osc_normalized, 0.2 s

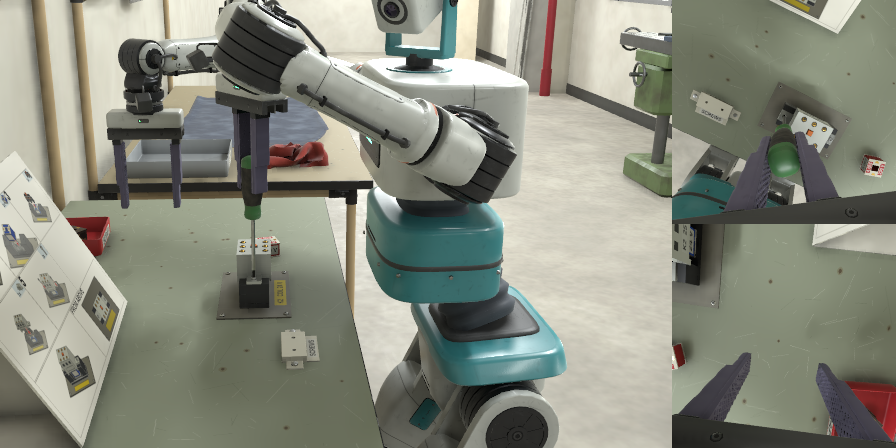R 513 -214 128, 0 0 -100, 100 -3 0, 82. L 329 -2 214, 1 0 -100, 55 -83 0, 29. Base. Camera 332 1204 538, -11 -94 -31, -99 11 1

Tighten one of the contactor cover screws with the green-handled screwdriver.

[0.000, 0.000, 0.000, 0.000, 0.000, 0.000, -0.28, 0.005, 0.004, 0.000, 0.002, 0.003, -0.652, 0.70, 0.000, 0.000, 0.000]
